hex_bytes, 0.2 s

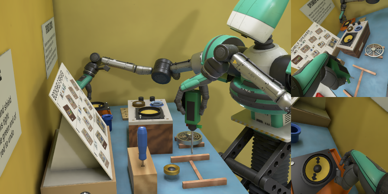R -305 521 1589, 0 100 -1, -68 0 -73, 6, tips 18 31 107, 18 63 108, 7 43 74, -10 40 66, -22 39 60. L 146 378 1068, 1 100 0, 87 0 -49, 36, tips 16 -21 124, 21 -72 126, 5 -71 125, -13 -68 121, -28 -66 109. Base. Camera 593, 0 30 96, 100 2 0

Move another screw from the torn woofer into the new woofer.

7E180484F8017E5800EEA800800800800800800800800800800800800800800800800800800800800800C95800800800800800800800800800800800800800800800800800800
